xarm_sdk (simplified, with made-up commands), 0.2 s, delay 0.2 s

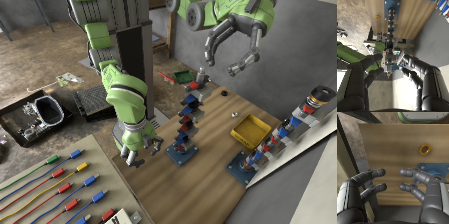R 401 -274 795, 17 -1 -99, -1 100 -1, 27, tips 19 -22 130, 18 21 130, -18 21 131, -18 -21 131. L 456 -61 1089, 5 -67 -74, 100 7 0, 45, tips 18 30 146, 18 -31 147, -18 -29 146, -18 29 146. Base. Camera 607 -392 1285, -46 48 -75, 68 73 5
right.set_servo_cartesian([400.9, -274.0, 795.1, -179.5, 9.6, -179.2])
right.set_gripper_position(181)
right.move_thumb(18.5, -21.5, 130.4)
right.move_index(18.4, 21.4, 130.2)
right.move_middle(-18.4, 21.3, 130.6)
right.move_ring(-18.4, -21.3, 130.6)
left.set_servo_cartesian([456.1, -61.3, 1088.9, 179.9, 42.0, 94.0])
left.set_gripper_position(302)
left.move_thumb(18.2, 30.2, 146.2)
left.move_index(18.4, -30.7, 146.8)
left.move_middle(-18.4, -29.2, 146.5)
left.move_ring(-18.4, 29.3, 146.4)
base.move(0.0, 0.0, 0.0)

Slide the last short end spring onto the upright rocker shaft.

right.set_servo_cartesian([360.2, -189.1, 764.5, -179.9, 1.1, -180.2])
right.set_gripper_position(183)
right.move_thumb(18.5, -22.3, 130.6)
right.move_index(18.4, 20.7, 130.5)
right.move_middle(-18.4, 22.0, 130.3)
right.move_ring(-18.4, -22.0, 130.3)
left.set_servo_cartesian([467.5, 14.3, 1011.5, 179.8, 41.8, 120.1])
left.set_gripper_position(301)
left.move_thumb(18.2, 30.7, 146.1)
left.move_index(18.4, -30.8, 147.0)
left.move_middle(-18.4, -30.3, 146.5)
left.move_ring(-18.4, 29.6, 146.4)
base.move(0.2, -0.1, 0.0)
